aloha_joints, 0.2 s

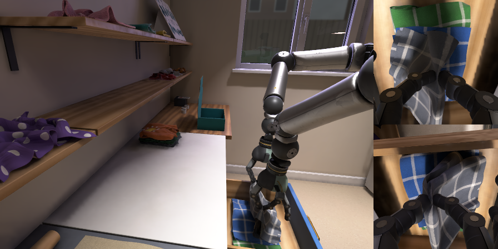R joints 87 11 -121 92 -49 -11 -12, 504 -2 767, 13 13 -98, -99 -1 -13, 0, tips 0 -15 146, 23 78 145, 0 2 148, -23 77 145. L joints 89 33 -124 103 -50 -14 -23, 502 166 768, 14 -5 -99, 99 1 14, 0, tips 0 11 144, 23 -78 145, 0 -6 145, -23 -89 140. Torso joints 744. Base. Camera 650 832 1268, 18 -93 -32, -98 -19 2
[1.551, 0.572, -2.163, 1.790, -0.876, -0.250, -0.406, 0.00, 0.000, 0.011, 0.144, 0.023, -0.078, 0.145, 0.000, -0.006, 0.145, -0.023, -0.089, 0.140, 1.517, 0.196, -2.117, 1.610, -0.862, -0.183, -0.204, 0.00, 0.000, -0.015, 0.146, 0.023, 0.078, 0.145, 0.000, 0.002, 0.148, -0.023, 0.077, 0.145, 0.744, 0.000, 0.000, 0.000]

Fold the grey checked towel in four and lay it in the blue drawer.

[1.533, 0.556, -2.166, 1.746, -0.858, -0.241, -0.428, 0.00, 0.000, -0.020, 0.125, 0.023, -0.078, 0.145, 0.000, 0.036, 0.112, -0.023, -0.089, 0.140, 1.500, 0.184, -2.125, 1.565, -0.847, -0.172, -0.228, 0.00, 0.000, 0.002, 0.138, 0.023, 0.078, 0.145, 0.000, -0.024, 0.132, -0.023, 0.077, 0.145, 0.745, 0.000, 0.000, 0.000]
